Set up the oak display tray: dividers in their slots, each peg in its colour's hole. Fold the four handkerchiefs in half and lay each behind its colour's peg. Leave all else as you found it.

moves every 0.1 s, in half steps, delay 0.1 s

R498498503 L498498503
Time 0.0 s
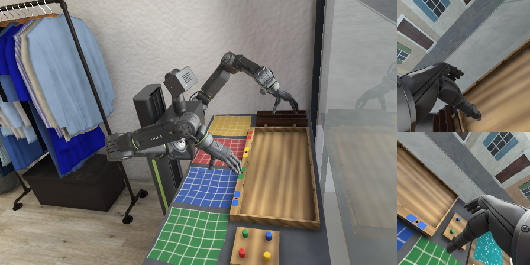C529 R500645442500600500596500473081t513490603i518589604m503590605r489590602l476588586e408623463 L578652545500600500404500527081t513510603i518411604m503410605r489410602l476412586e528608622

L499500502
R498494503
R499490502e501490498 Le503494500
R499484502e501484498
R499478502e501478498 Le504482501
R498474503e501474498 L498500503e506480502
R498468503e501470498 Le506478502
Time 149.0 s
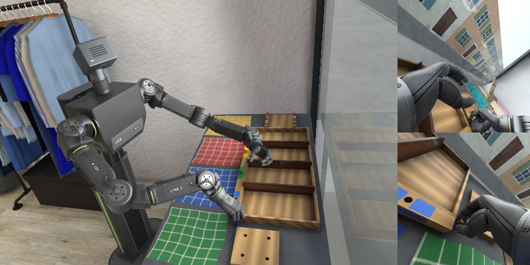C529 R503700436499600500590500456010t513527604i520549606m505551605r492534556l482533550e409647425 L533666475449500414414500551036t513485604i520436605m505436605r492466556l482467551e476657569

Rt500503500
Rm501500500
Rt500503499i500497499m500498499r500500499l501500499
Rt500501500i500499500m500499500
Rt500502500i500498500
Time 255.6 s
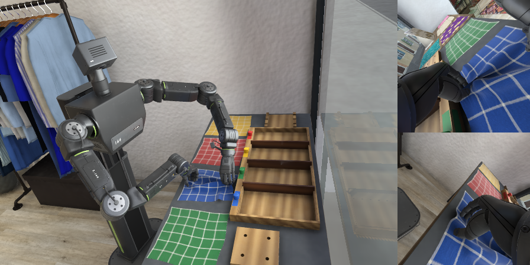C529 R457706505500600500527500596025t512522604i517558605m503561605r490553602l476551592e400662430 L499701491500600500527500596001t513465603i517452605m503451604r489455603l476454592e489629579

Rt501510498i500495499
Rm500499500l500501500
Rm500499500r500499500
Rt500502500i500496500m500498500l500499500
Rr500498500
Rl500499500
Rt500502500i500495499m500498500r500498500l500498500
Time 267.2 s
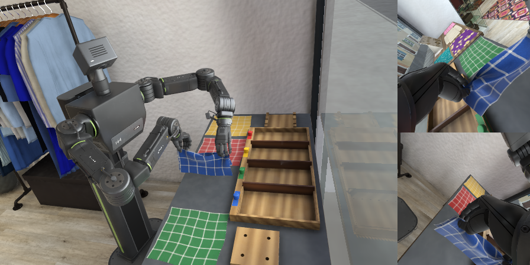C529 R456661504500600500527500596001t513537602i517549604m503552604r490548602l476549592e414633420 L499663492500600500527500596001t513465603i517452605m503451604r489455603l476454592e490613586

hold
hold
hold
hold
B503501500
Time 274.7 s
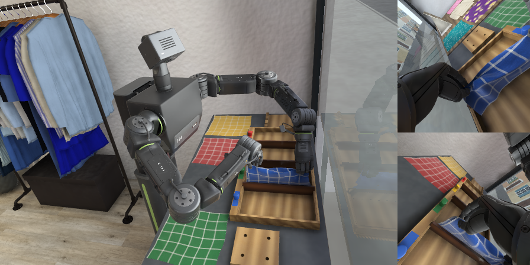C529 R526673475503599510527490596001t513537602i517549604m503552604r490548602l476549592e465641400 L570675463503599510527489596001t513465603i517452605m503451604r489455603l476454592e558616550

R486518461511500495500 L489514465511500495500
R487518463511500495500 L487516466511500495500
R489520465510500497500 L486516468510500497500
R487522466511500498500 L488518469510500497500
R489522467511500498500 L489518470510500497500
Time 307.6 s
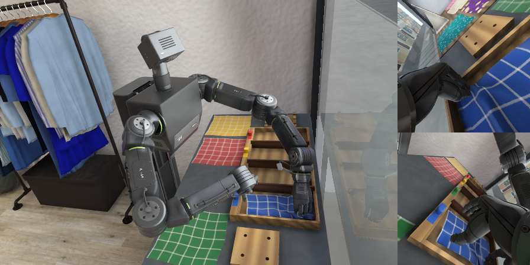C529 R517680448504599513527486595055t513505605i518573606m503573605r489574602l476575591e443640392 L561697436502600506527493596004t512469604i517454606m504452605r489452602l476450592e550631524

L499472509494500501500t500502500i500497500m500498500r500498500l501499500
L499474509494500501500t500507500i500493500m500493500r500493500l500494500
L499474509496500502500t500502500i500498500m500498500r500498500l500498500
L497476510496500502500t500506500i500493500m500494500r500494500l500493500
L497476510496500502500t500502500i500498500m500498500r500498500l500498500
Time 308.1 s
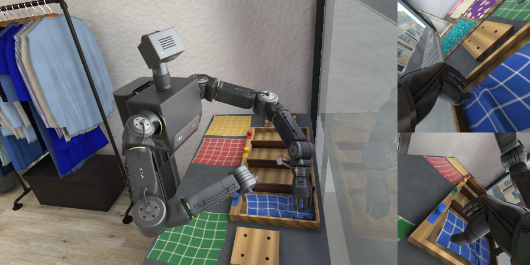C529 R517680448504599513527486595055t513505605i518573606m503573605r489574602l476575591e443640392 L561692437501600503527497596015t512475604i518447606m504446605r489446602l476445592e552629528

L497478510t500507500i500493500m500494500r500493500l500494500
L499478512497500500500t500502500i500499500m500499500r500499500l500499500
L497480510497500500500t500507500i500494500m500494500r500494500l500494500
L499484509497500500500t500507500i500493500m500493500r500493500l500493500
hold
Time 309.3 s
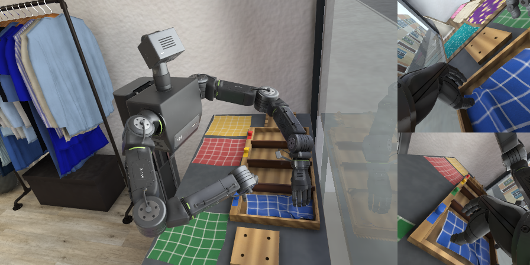C529 R517680448504599513527486595055t513505605i518573606m503573605r489574602l476575591e443640392 L560687439500600500527500596039t512486604i518435606m504435605r489434602l476433592e554627532

L495502511
L495502511t500501500r500499500l500499500
L493502513e504494505
L495504514t500501500m500499500l500499500
L495504514
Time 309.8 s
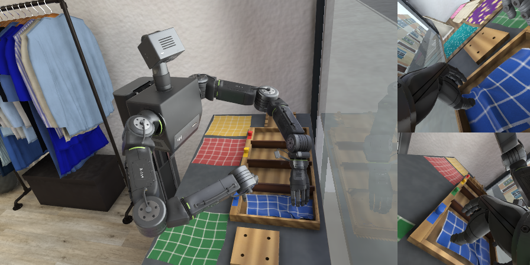C529 R517680448504599513527486595055t513505605i518573606m503573605r489574602l476575591e443640392 L560688441500600500527500596041t513488604i518434606m504434606r489433602l477432592e555627534

L492504514t500501500i500499500r500499500
L493504513
L492506514t500501500i500499500m500499500r500499500l500499500
L494506515t500501500i500499500
L494508515t500501500i500499500m500499500r500499500l500499500
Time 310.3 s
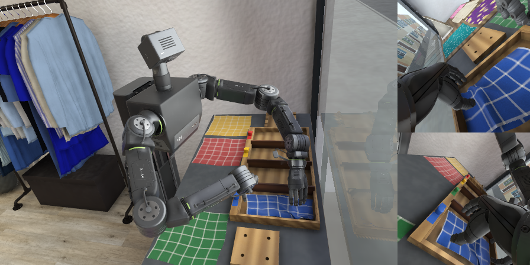C529 R517680448504599513527486595055t513505605i518573606m503573605r489574602l476575591e443640392 L559689444500600500527500596044t513489604i518433606m503432606r489432602l477430592e555627536

L494508515t500501500m500499500
L492508514t500502500i500499500m500499500r500498500l500499500
L492508514i500499500
L495510514i500498500m500499500l500499500
L495510514m500499500
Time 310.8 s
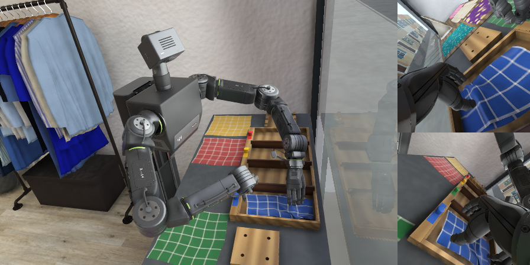C529 R517680448504599513527486595055t513505605i518573606m503573605r489574602l476575591e443640392 L558691446500600500527499596047t512491604i518431606m503431605r489430602l477429592e555627539

L493510513t500501500m500498500r500499500l500499500
L493510513
L495510511t500502500i500499500r500498500l500499500
L496512512t500501500
L496512512t500502500i500498500m500499500l500499500
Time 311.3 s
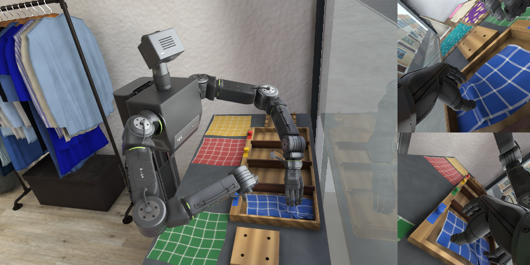C529 R517680448504599513527486595055t513505605i518573606m503573605r489574602l476575591e443640392 L557693448500600500527500596050t512492604i518430606m503430605r489429602l476427592e555629541

L497512510t500501500
L496512509
L497514508
L497516508
L497516508
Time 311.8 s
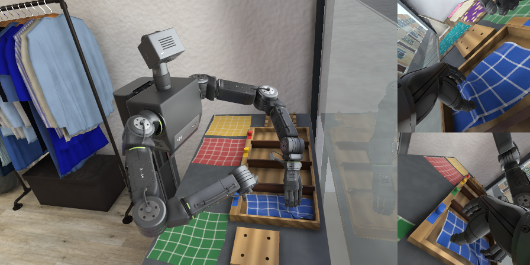C529 R517680448504599513527486595055t513505605i518573606m503573605r489574602l476575591e443640392 L557696450500600500527499596052t512493604i518428606m503429605r489428602l476426592e555630542

L497516508
L497518508
L498518506
L499516504
L500514503
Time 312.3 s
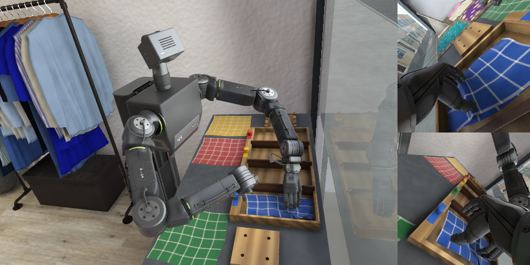C529 R517680448504599513527486595055t513505605i518573606m503573605r489574602l476575591e443640392 L556700451500600500527500596052t512493604i518428606m503429605r489428602l476426592e555632542

L503514502
L507512500
L510510500
L511506498
L514502498
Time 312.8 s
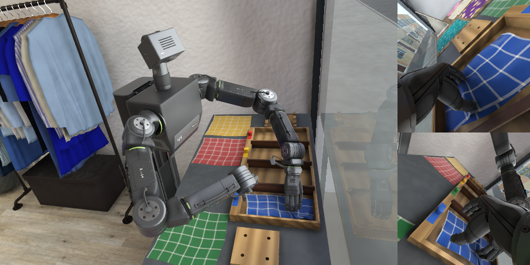C529 R517680448504599513527486595055t513505605i518573606m503573605r489574602l476575591e443640392 L558703450500600500527500596052t512493604i518428606m503429605r489428602l476426592e554634541

L514500498
L514500498
L514500498
L515498496
L512498497
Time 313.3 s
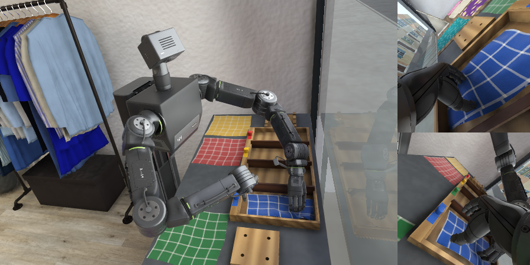C529 R517680448504599513527486595055t513505605i518573606m503573605r489574602l476575591e443640392 L561703450500600500527500596052t512493604i518428606m503429605r489428602l476426592e553635540

L512498497
L511498498
L511498498
L511498498
L511498498
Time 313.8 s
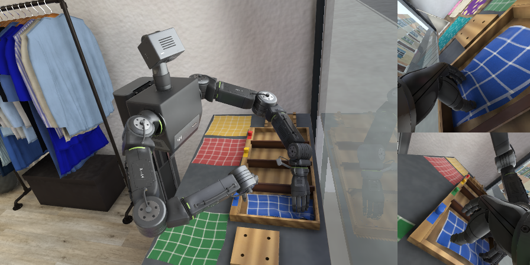C529 R517680448504599513527486595055t513505605i518573606m503573605r489574602l476575591e443640392 L564703449500600500527499596052t512493604i518428606m503429605r489428602l476426592e553635538

L511498498
L508500499
L507500500
L507500500
L507498500
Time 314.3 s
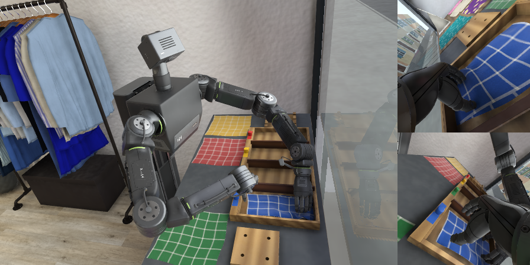C529 R517680448504599513527486595055t513505605i518573606m503573605r489574602l476575591e443640392 L566703448500600500527500596052t512493604i518428606m503429605r489428602l476426592e552636537

hold
hold
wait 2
L499492502
L499488502
L499482502
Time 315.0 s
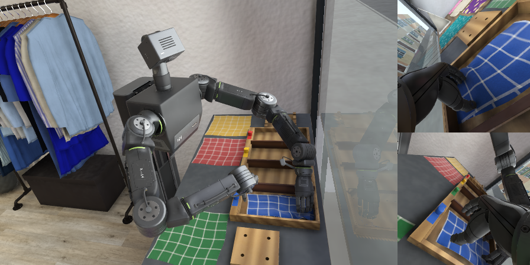C529 R517680448504599513527486595055t513505605i518573606m503573605r489574602l476575591e443640392 L567703448500600500527500596052t512493604i518428606m503429605r489428602l476426592e552636537

L497478500e506484499
L498476499
L497474498m500499500r500499500l501499500
L497472498
L495470496t500501500
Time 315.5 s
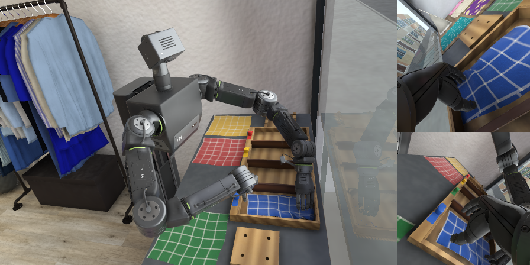C529 R517680448504599513527486595055t513505605i518573606m503573605r489574602l476575591e443640392 L567698447500600500527499596052t512493604i518428606m503428605r489428602l477425592e554632537

L494468495
L492468494i500499500
L491470491
L490470490t500501500m500499500r500499500
L488468489
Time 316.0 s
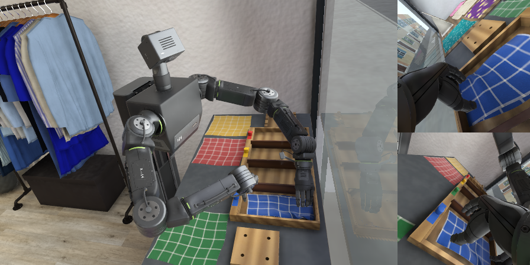C529 R517680448504599513527486595055t513505605i518573606m503573605r489574602l476575591e443640392 L566693446500600500527499596053t512494604i518428606m503428605r489427602l477425592e554629537

L487470488l500499500
L487470488
L488472486i500499500
L486472485
L486476485
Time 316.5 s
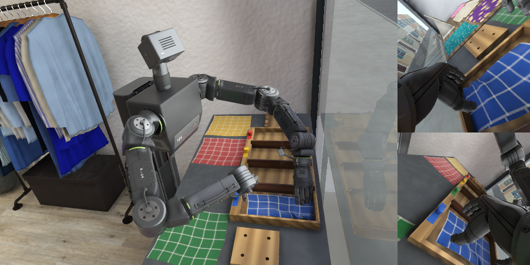C529 R517680448504599513527486595055t513505605i518573606m503573605r489574602l476575591e443640392 L564687443500600500527500596055t512494604i518427606m503427605r489427602l477425592e555627535

L485478487
L487480488t500501500m500499500
L488480489e499488487
L490484490e499488487
L492488494
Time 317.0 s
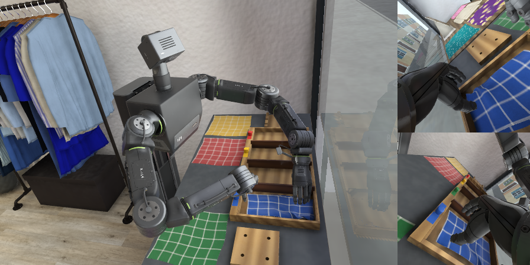C529 R517680448504599513527486595055t513505605i518573606m503573605r489574602l476575591e443640392 L561683440500600500527499596056t512495605i518427606m503426605r489427602l477425592e555624533

hold
L497496500
hold
hold
B497498500
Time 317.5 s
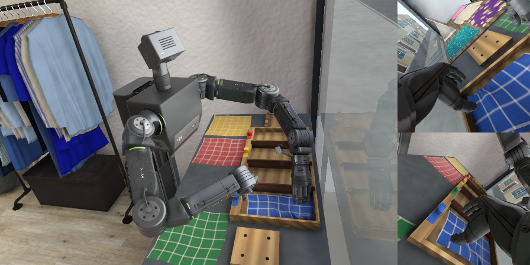C529 R517680448504599513527486595055t513505605i518573606m503573605r489574602l476575591e443640392 L561682439500600500527500596056t512495605i518427606m503426605r489427602l477425592e555624533

B489492500
B477485500
B466477500
R487496501 B457471500
B452468500
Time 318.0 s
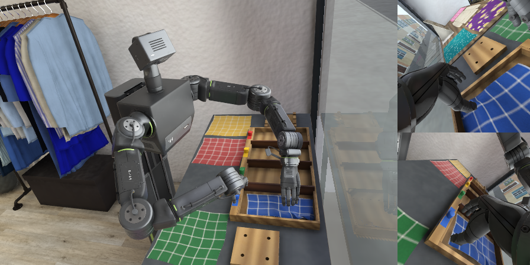C529 R501679447504599513527486595055t513505605i518573606m503573605r489574602l476575591e426640390 L544682439500600500527500596056t512495605i518427606m503426605r489427602l477425592e539623532

B450467499
B452468499
B457471500
B465477500
B475484500
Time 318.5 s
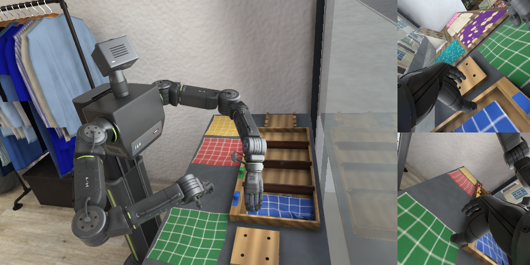C529 R471679445504599514527486595055t513505605i518573606m503573605r489574602l476575591e398640389 L515682436501600501527499596056t512495605i518427606m503426605r489427602l477425592e510624529

B487491500
L505502504 B495493500
B493485500
B487472500
B481459501
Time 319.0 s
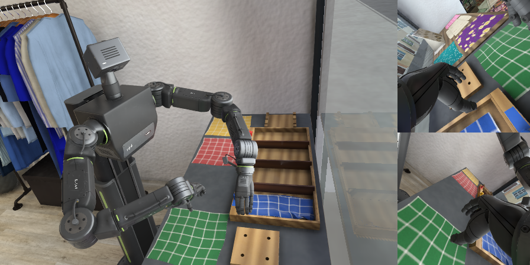C529 R464680442503599513527487595055t513505605i518573606m503573605r489574602l476575591e389640385 L508683433499600500527500596056t512495605i518427606m503426605r489427602l477425592e501624526

B476451501
B474447501
B475449501
B478454501
B483464501
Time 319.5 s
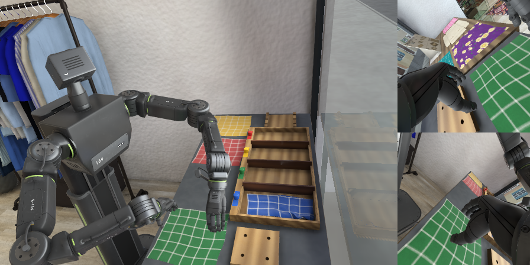C529 R438680425504599514527486595055t513505605i518573606m503573605r489574602l476575591e365640368 L482682416501600501527499596056t512495605i518427606m503426605r489427602l477425592e476624510

B489476500
B495490500
hold
hold
hold
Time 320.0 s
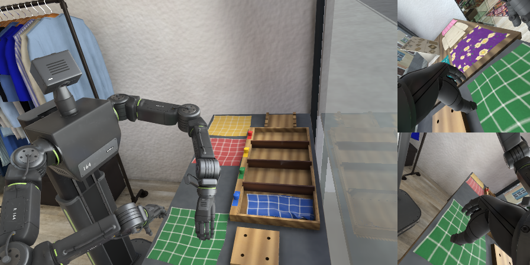C529 R433680422503599513526486595055t513505605i518573606m503573605r489574602l476575591e360640365 L477682413500600500526500596056t512495605i518427606m503426605r489427602l477425592e471624506

hold
hold
hold
hold
hold
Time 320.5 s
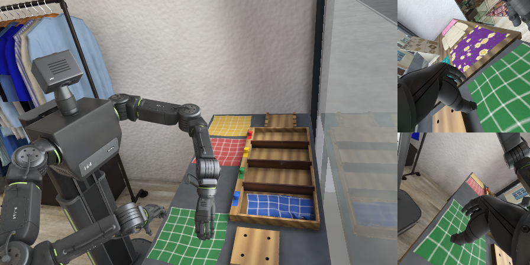C529 R433680421504599513527486595055t513505605i518573606m503573605r489574602l476575591e359640364 L477682413500600500527499596056t512495605i518427606m503426605r489427602l477425592e471624506

R501504508i500501500r500501500 L501504506r500499500
R501512516497500500500m500501500l500501500 L501508508i500499500l500499500
R504520522494500501500 L503516512
R506524529493500503500t500499500 L506520516t500501500m500499500l500499500
R508526533492500501500 L507524517
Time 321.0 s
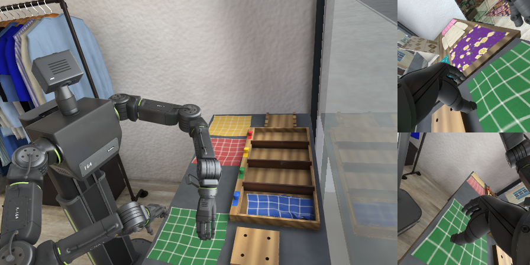C529 R433682424503599511527488596056t512505605i518574606m503574605r489574602l476576591e361641366 L477684414500600500527500596057t512495605i518426606m503426605r489426602l477424591e471625507

R509530536492500501500i500501500m500501500r500501500 L506526519r500499500l500499500
R509532539492500501500 L506526519
R509534539492500501500t500499500l501501500 L508528520t500501500i500499500m500499500
R509532539492500501500 L508528520499500502500
R507532537492500501500i500501500r500501500 L509528519r501499500l500499500
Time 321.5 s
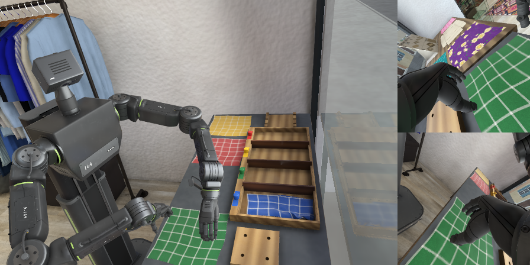C529 R436689431502600506527494596058t512504605i518575606m503575605r489575602l477577591e367644369 L479690417500600500527500596058t512496605i518425606m503425605r489425602l477423591e470628509

R507530537493500503500 L507526517
R507528535494500501500m500501500 L506524516r500499500
R506526529494500501500 L506522516498502499500
R504522525494500501500 L505518514
R503514517
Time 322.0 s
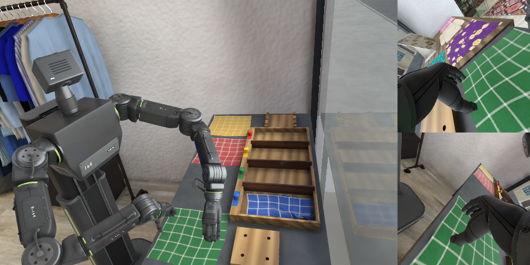C529 R437695437500600501527499596059t512504605i518575606m503576605r489576602l477577591e372648373 L481695420500600499527501596059t512496605i518425606m503425605r489424602l477423591e470632511

hold
hold
hold
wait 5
R498502499 L498502503
R497504500 L499504502
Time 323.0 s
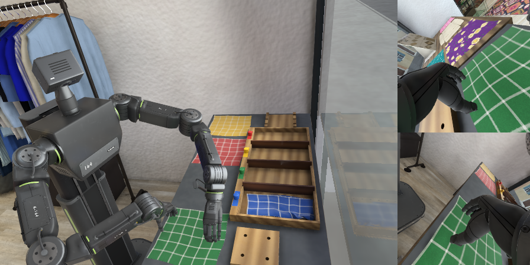C529 R437696438500600501527500596059t512504605i518575606m503576605r489576602l477577591e373648373 L481696421500600499527501596059t512496605i518425606m503425605r489424602l477423591e470632512

R497506500 L499506502
R497508500 L499506502
R499510502 L499508502
R499510502 L498510503
R499510502 L498510503
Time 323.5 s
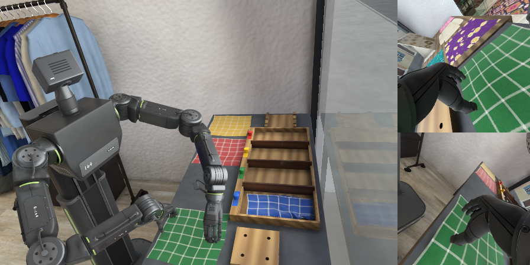C529 R437698438500600501527500596059t512504605i518575606m503576605r489576602l477577591e372649374 L481698421500600499527501596059t512496605i518425606m503425605r489424602l477423591e469633511

R499510502 L500512503
R499512502 L500512503
R497514500 L500512503
R497514500 L499512502
R497514500 L499512502
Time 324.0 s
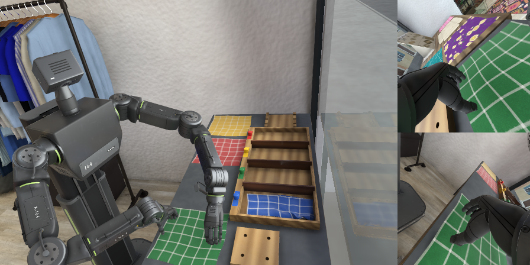C529 R437700438500600501527500596059t512504605i518575606m503576605r489576602l477577591e372650374 L482700421500600499527501596059t512496605i518425606m503425605r489424602l477423591e469635511

R499514502 L499512502
R499514502 L499514502
R499512502 L499514502
R499512502 L499512502
R499512502 L499510502
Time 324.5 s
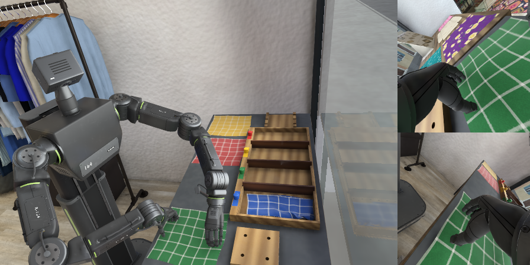C529 R437703438500600501527500596059t512504605i518575606m503576605r489576602l477577591e372651375 L482703421500600499527501596059t512496605i518425606m503425605r489424602l477423591e468636510

R499512502 L497510500
R497510500 L497510500
R497508500 L499510502
R497508500 L499508502e497500493
R499508502 L498506503
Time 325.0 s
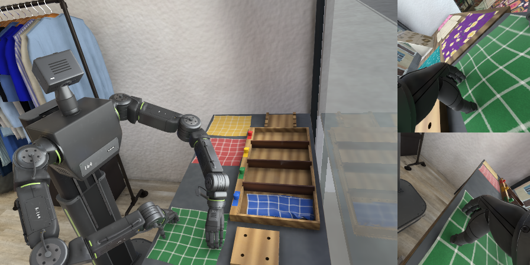C529 R437705438500600501527500596059t512504605i518575606m503576605r489576602l477577591e372652376 L482705421500600499527501596059t512496605i518425606m503425605r489424602l477423591e467638510

hold
L497502500
L497502500
Lt501501500
hold
Ri500501499 Lm501499500
Rt500504500i500497500m500495500r500495500l500495501 Lt501495500i500504500m500505500r500505500l500505501
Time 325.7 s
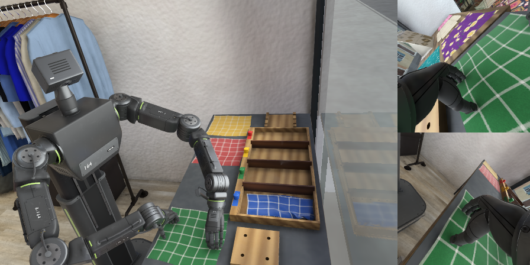C529 R437706438500600501527499596059t513503605i518575605m503575605r489576602l477577591e372652376 L482706421500600499527501596059t512497604i518425606m503425605r489424602l477423591e467637509

Ri500495500l500495501 Ll500505501
Rt500505500i500494500m500495500r500495500l499496500 Lr500505500l500504500
Rt500505500i500495500m500495500r500495500l499500499 Lt500495500i500504500m500505500r500505500l499500499
Rt500505500i500495500m500495500r500495500l499502499 Lt500495500i500504500m500505500r500505500l499498499
Rt500505500i500495500m500495500r500495500l499502498 Lt500495500i500504500r500505500l499498498
